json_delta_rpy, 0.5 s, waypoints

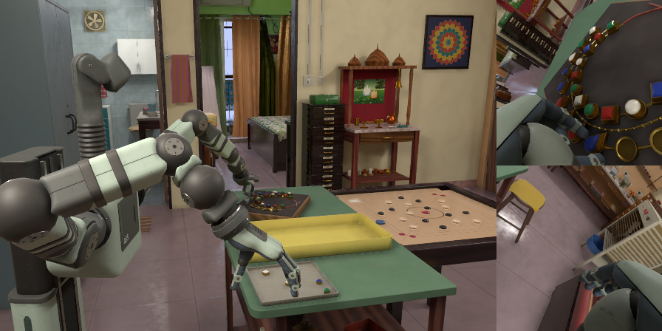R 479 -361 235, 0 0 -100, 100 0 0, 81, tips 13 -10 103, 18 89 104, 3 90 105, -11 90 102. L 407 675 52, 1 0 -100, -31 -95 0, 13, tips 13 -21 104, 13 -57 106, 6 -37 57, -8 -35 51. Base. Camera 487 -1018 595, -5 97 -23, 100 5 -1

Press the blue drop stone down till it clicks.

{"right": {"position": {"x": 0.1, "y": -0.7, "z": -0.2}, "rotation": {"roll": -0.3, "pitch": -0.1, "yaw": 0.0}}, "left": {"position": {"x": 5.4, "y": 12.3, "z": 16.0}, "rotation": {"roll": -1.3, "pitch": -3.3, "yaw": 0.0}, "grip": 0.17, "thumb": {"thumb_x": -1.0, "thumb_y": 0.0, "thumb_z": 0.0}, "index": {"index_x": -0.9, "index_y": 0.2, "index_z": 0.0}, "middle": {"middle_x": 0.0, "middle_y": 0.3, "middle_z": 4.3}, "ring": {"ring_x": 0.0, "ring_y": 1.3, "ring_z": 5.1}}, "base": {"forward": 0.4, "left": 0.4, "turn_left": 0.0}}
